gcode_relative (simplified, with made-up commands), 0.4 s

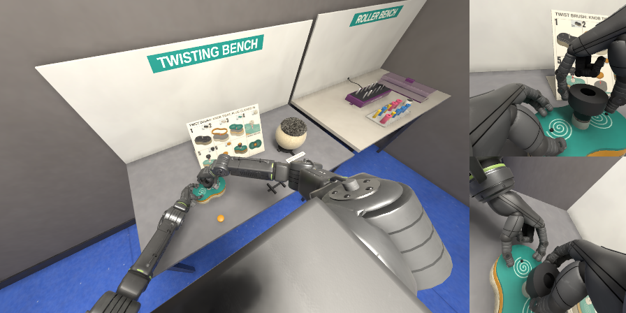R 501 -116 105, -3 -2 -100, 77 64 -3, 46, tips 11 9 104, 20 66 105, 5 67 105, -8 34 53, -18 33 48. L 502 -66 67, 9 -71 -70, -99 -3 -10, 42, tips 14 -12 104, 20 -67 105, 5 -66 105, -8 -34 56, -17 -33 50. Base. Head -31 52. Camera 114 -39 790, 53 -32 -79, -52 -85 0

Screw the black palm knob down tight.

T1 G91 G1 X0.9 Y-2.3 Z0.7 A0.2 B-0.1 C-47.5 S30.6
T1 M100 (thumb) 0.9 2.9 -1.1
T1 M100 (index) 0.3 -1.6 -0.3
T1 M100 (middle) -1.0 -2.7 -0.8
T1 M100 (ring) 0.1 -0.3 -2.6
T1 M100 (little) 1.0 0.0 -2.1
T2 G91 G1 X0.0 Y0.0 Z0.0 A0.0 B0.0 C0.0 S39.3
